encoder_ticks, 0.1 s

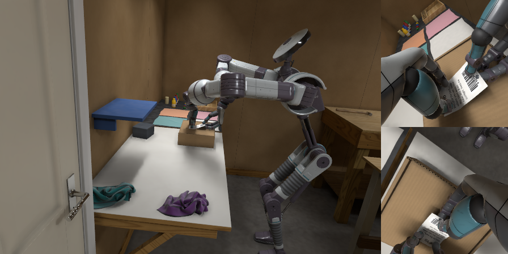R joints 129 30 -116 131 64 -73 -74, 590 -38 955, 85 0 -52, -52 0 -85, 0, tips 22 48 152, 30 65 154, 6 64 154. L joints -55 147 67 100 -61 38 140, 679 -35 946, 1 -2 -100, -1 100 -2, 29, tips 21 -33 153, 30 -83 154, 6 -84 154. Torso joints 452. Base. Camera 603 1715 1509, 5 -95 -32, -99 -7 7
3515,2394,731,3538,2776,1214,1209,0,22,48,152,30,65,154,6,64,154,1424,3718,2807,3185,1355,2480,3636,29,21,-33,153,30,-83,154,6,-84,154,452,0,0,2048

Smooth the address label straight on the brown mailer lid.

3515,2394,731,3538,2776,1214,1209,0,24,55,151,30,61,153,7,61,153,1421,3718,2808,3183,1355,2479,3632,31,21,-33,153,30,-83,154,6,-83,155,452,0,0,2048
